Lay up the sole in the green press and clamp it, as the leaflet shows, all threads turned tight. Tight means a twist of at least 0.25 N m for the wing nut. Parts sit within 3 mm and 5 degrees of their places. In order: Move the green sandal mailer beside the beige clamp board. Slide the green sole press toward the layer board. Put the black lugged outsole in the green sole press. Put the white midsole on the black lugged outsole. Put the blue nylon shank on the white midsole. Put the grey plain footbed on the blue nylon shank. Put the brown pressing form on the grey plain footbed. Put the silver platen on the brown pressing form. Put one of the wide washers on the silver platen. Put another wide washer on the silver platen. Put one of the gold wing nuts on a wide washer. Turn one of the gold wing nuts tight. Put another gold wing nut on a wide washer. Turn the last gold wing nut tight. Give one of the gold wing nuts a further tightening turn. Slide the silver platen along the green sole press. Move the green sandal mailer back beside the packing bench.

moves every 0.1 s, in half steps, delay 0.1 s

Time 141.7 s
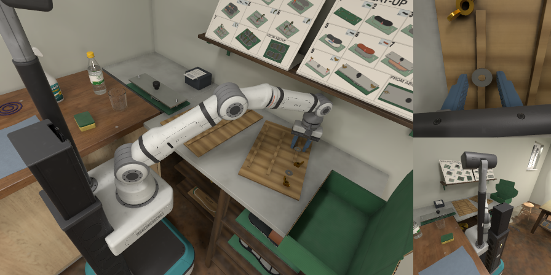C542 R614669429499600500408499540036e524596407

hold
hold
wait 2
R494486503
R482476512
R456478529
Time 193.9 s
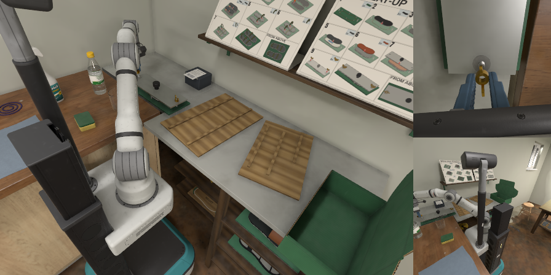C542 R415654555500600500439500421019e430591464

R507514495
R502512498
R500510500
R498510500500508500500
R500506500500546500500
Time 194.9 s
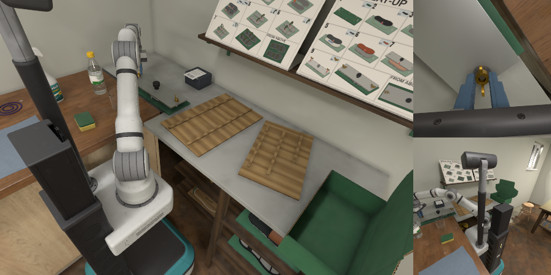C542 R416658554500600501401500490019e431589462

R500504500500620500500
R498504500502612500500
R498502500502572500500
R498502500500530500500
hold
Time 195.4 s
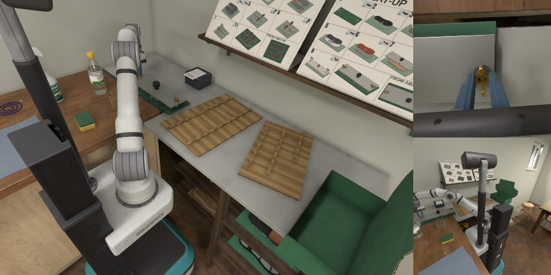C542 R416658554501600500426500567019e431589462

hold
R498502500500500502529
hold
R500502500
hold
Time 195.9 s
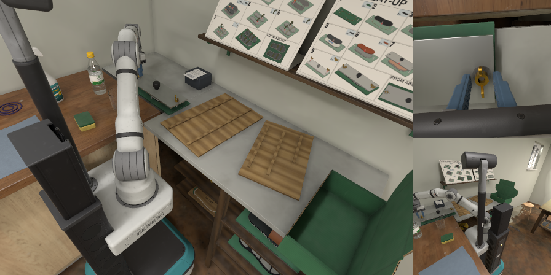C542 R416658554500600500426500568036e431589463

hold
hold
R500498498
R507492493
R517486490
R536488504500494500500
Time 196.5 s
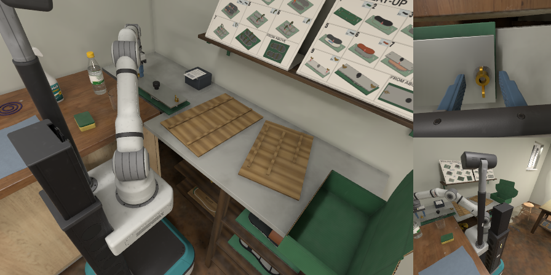C542 R417658554500600500426500568048e431588462

R550496516500490500500
R552504506500486500500
R543500479500486500500
R520498454500486498500
R497498445500486498500
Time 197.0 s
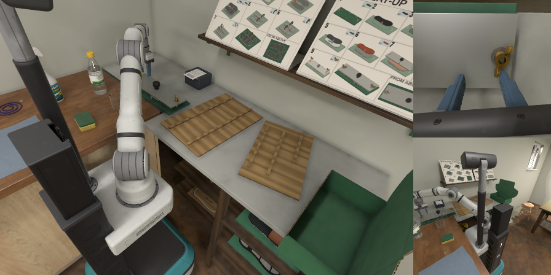C542 R427657554499600500421499561048e436586461

R468500450500484500500
R452500466498484500500
R450500498498484500500
R458500529498486500500
R481500552500486500500
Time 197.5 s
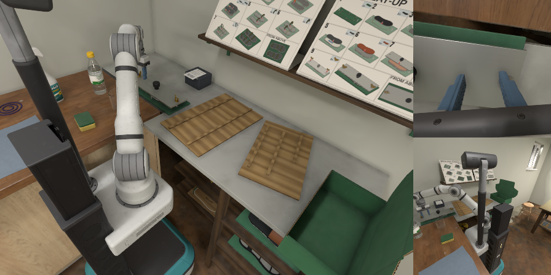C542 R421657545500600500414500550047e433580454

R504500563500486500500
R531502558500486500500
R549502542500486500500
R553502509502486500500
R543498477502486500500
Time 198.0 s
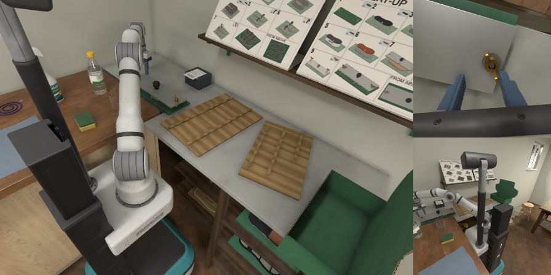C542 R423657557500600499408500539048e434592465

R524498453500486500500
R499500441500486500500
R474500448500486500500
R456498464500484500500
R450500500498484500500
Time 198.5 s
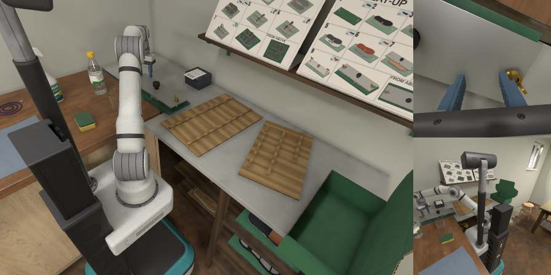C542 R427657548500600501404500528048e436581456

R458502531498486500500
R477502556500486500500
R498502566500486500500
R525500560500486500500
R543502540500486500500
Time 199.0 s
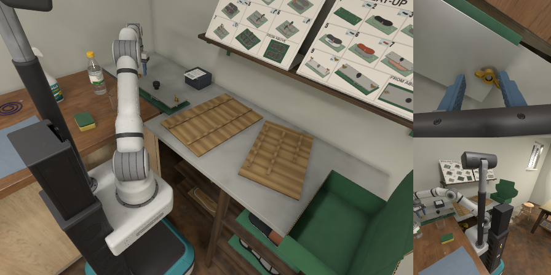C542 R419657555500600500401500515048e432590463

R550500504500486500500
R543498475500486500500
R526500451500486500500
R503500440500484500500
R478500447500484498500
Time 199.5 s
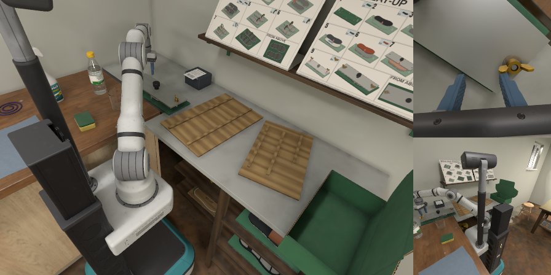C542 R429657556500600500400500502048e437588463

R460498467500486498500
R449500502500486500500
R454500533498484502500
R471500557498484500500
R492500567500486500500
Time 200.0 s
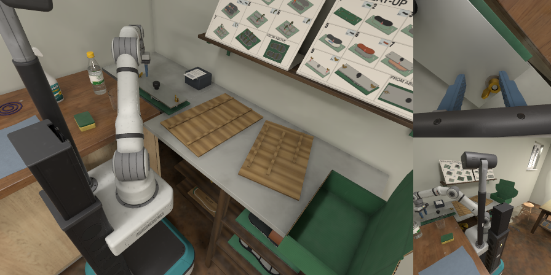C542 R420657551500600500401500489047e433585460

R517502559502486500500
R540502535500486500500
R548500502500486500500
R547500476500486500500
R532500450500486500500
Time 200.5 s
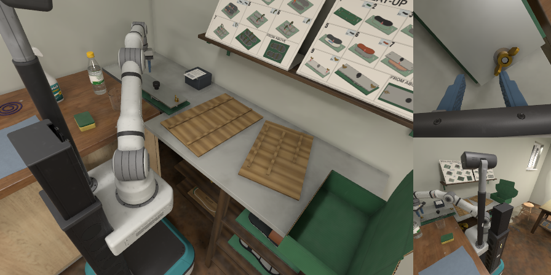C542 R424658562500600500403500476048e434597469

R507498440500486500500
R480498449500486500500
R461498471500486500500
R451502504498484500500
R450502526498486500500
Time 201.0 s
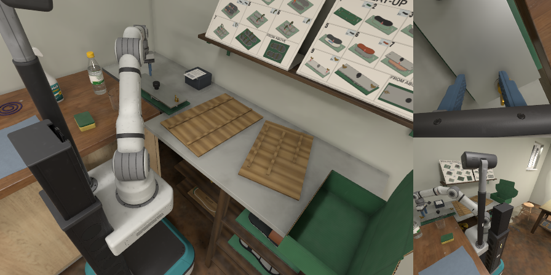C542 R425658551500600501406500465047e435584459

R459508523500492500500
R471514508500496500462
R486510496
hold
hold
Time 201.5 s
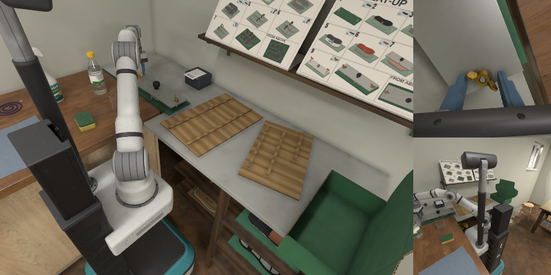C542 R416660554500600500409500458039e431589463

hold
hold
hold
hold
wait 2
R500498500502540500500
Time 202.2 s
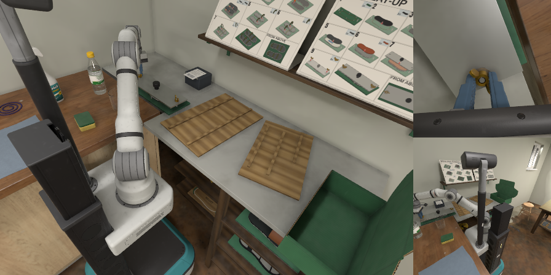C542 R416660554500600500409500458019e431589463

R500498500502578500500
R500498500502598500500
R500498500502598500500
R500498500502600500500
R500498500502600500500
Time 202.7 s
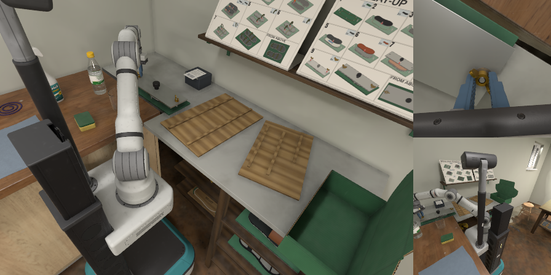C542 R416660554500600500403500525019e431589463

R500498500502600502500
R500498500502600500500
R500498500502600500500
R500498500502600500500
R500498500502600500500
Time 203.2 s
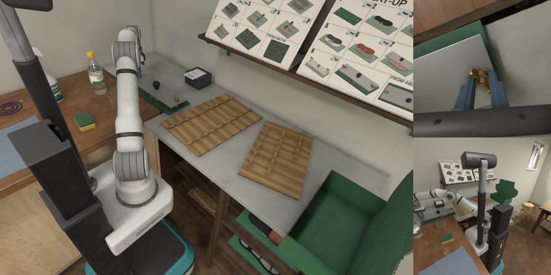C542 R416660554500600500457500590019e431589463

R500498500502594500500
R500498500502562500500
hold
hold
hold
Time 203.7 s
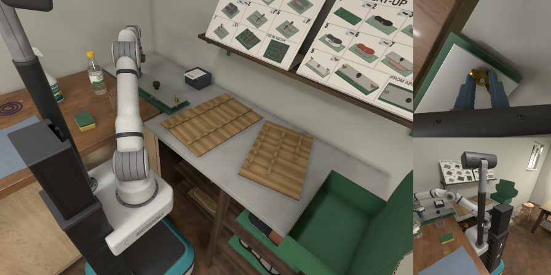C542 R416660554500600500508500600019e431589463

hold
hold
R500496500
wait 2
R500496500502538500500
R500496500502568500500
R500496500502558500500
R498496498500534500500
hold
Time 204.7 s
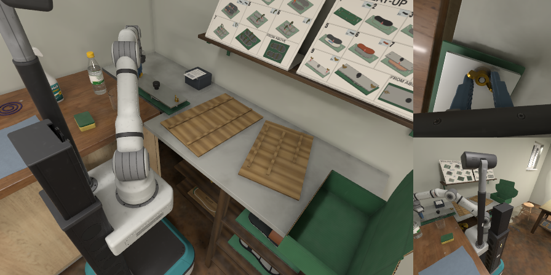C542 R416660554500600500535500594025e431589463

hold
R500496500500514500512
hold
hold
hold
hold
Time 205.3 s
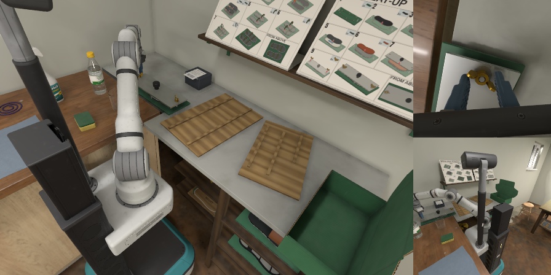C542 R416659554500600500539500592038e431589463

hold
R500498498
R500486498
R502470498500498500500
R511460489500488500500
